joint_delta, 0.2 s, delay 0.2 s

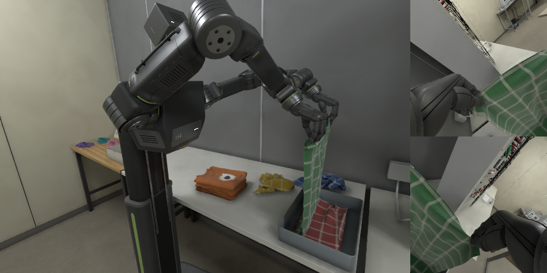R joints 126 -1 -121 95 81 -65 109, 529 73 371, 9 3 -100, 98 -18 8, 0, tips 15 34 105, 19 43 106, 5 40 105, -10 38 102, -23 40 92. L joints 121 64 -118 103 83 -49 31, 577 295 383, 8 -2 -100, -97 21 -8, 0, tips 13 -42 104, 18 -48 107, 3 -37 105, -11 -38 102, -23 -40 91. Torso joints 812. Base. Camera 514 -581 547, -46 85 -25, 88 47 -6

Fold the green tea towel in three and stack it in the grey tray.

R409510496437427506475500t502531483i496480490m499491495r500500500l500500500 L433435492420489568503500t504472484i499521491m502508495r500499500l500499501 B500500500
